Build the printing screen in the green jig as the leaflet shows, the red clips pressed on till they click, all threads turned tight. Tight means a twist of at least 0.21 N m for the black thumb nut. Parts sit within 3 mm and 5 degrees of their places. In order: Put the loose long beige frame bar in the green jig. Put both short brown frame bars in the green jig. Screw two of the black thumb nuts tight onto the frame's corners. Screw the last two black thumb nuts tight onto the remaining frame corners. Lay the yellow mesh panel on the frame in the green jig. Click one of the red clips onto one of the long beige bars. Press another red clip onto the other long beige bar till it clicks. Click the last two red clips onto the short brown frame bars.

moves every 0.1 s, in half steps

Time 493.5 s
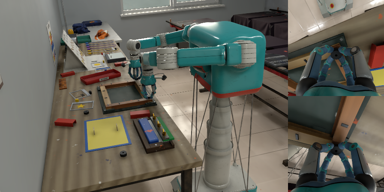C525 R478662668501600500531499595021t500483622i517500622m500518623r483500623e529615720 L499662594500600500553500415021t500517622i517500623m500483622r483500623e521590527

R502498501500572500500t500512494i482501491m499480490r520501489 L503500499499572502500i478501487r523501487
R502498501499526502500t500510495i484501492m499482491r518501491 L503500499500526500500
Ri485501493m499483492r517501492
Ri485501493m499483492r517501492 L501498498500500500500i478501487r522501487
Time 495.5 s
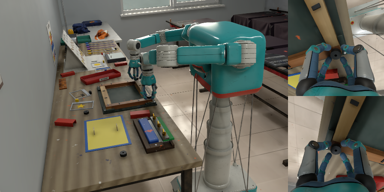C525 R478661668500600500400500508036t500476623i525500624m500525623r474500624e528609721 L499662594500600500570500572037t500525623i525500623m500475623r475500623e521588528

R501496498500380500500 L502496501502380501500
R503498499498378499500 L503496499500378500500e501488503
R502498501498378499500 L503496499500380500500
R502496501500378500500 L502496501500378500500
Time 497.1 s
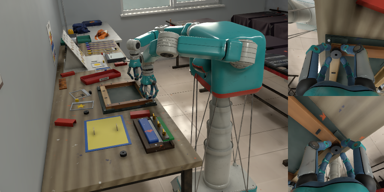C525 R478661668501600500593500536036t500476623i525500624m500525623r474500624e527603722 L499662594500600500468500405037t500525623i525500623m500475623r475500623e522577532

R502498501500388500500 L502496501500386500500
R501498498500428500500 L502496501502428501500
R500496500500474500500 L502496501502474501500
L503498499
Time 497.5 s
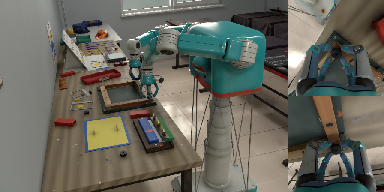C525 R478661668501600500569499572036t500476623i525500624m500525623r474500624e527602721 L499662594500600500511500401037t500525623i525500623m500475623r475500623e523574534

hold
hold
hold
R503498499499500502500t500504501i494500500m500494500r506500500 Lt500496500i495500500m500506500r505500500
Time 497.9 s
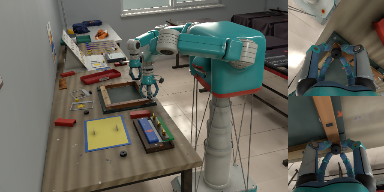C525 R478661668501600500570499572036t500476623i525500624m500525623r474500624e527602721 L499662594500600500511500401037t500525623i525500623m500475623r475500623e523574534

R502496501 L503498499498502499500
R502496501t500505500i494500499r506500499 Lt500496501i495500500m500506500r505500500
R502496501500502500500t500506499i494500499m500494499r506500499 Lt500496501i495500500m500506500r505500500
Rt500506500i494500500m500498500r506500500 Lt500495500i495500500m500506500r505500500
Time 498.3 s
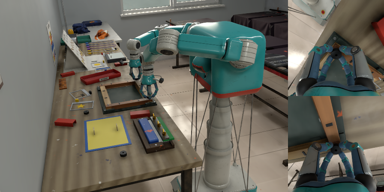C525 R478661668500600500570500572026t500481623i519500623m500520624r480500623e527602722 L500662594500600499510499401026t500520624i520500623m500481624r480500623e523575534

R503498499500506500500t500501499i498500499m500497498r502500499 L500496500500506500500t500494500i495500500m500502500r501500500
R503498499500522500500t500506497i490500495m500488495r511500495 L502498501500524500500t500499500i494500500m500501499
R502498501500546500500t500512493i482500489m500479489r519500489 L502498501500546500500t500495498i494500497m500509496r508500497
R500498500499578502500t500516492i477500487m500476487r523500487 L502498501500578500500t500489494i486500492m500518491r517500492
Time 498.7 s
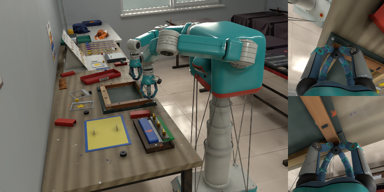C525 R478661668500600500581500558023t500482623i518500623m500518623r481500623e527602722 L500662594500600500492500400023t500518624i517500624m500482624r480500624e522575533

R500498500499606502500t500515492e500498500 L500498500500604500500t500484492i481500488m500523488r523500488
R503496499500618500500i479500488 L500498500500618500500t500488493i484500491m500518491r518500491
R503496499500620500500 L502498501500622500500t500488494
R501498498500622500500 L502498501500622500500t500487493i483500491m500519490r518500491
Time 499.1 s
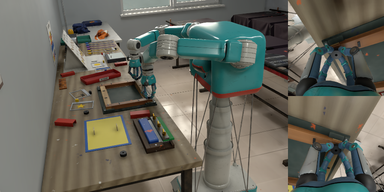C525 R478661668500600500598500479022t500483623i517500622m500518623r482500623e527602722 L499662594501600500421500438021t500517623i517500623m500483623r482500623e522579531

R500498500500622500500r521500488 L502498501500620500500i482500490r519500490
R500496500500622500500 L502498501500620500500t500485492i480500489m500522488r521500489
R501496498500622500500 L502498501500622500500t500484491i478500487m500524486r523500487
R501496498500620500500 L502498501500622500500
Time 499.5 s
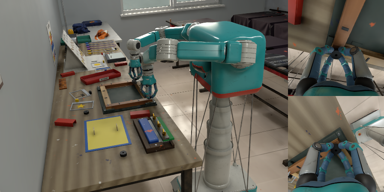C525 R478661668500600500534500406022t500483623i517500622m500518623r482500623e527604722 L499662594501600500406501534020t500517623i516500623m500483623r483500623e521583529

R500496500499622502500 L502498501500622500500
R500496500499622502500 L503498502500622500500
R500496500500620500500 L503498502500620500500
R500496500500622500500 L504498500500622500500
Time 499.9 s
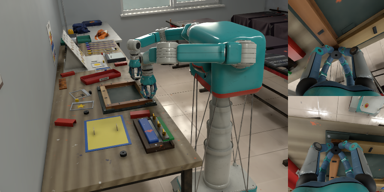C525 R478661668500600500448500414022t500483623i517500622m500518623r482500623e528606721 L499662594501600500468500595020t500517623i516500623m500483623r483500623e521585528

R500496500500622500500e502504501 L504498500500622500500
R500496500499622502500 L504498500500622500500
R500496500500622500500 L504498500500622500500
R500498500500622500500 L504498500500622500500
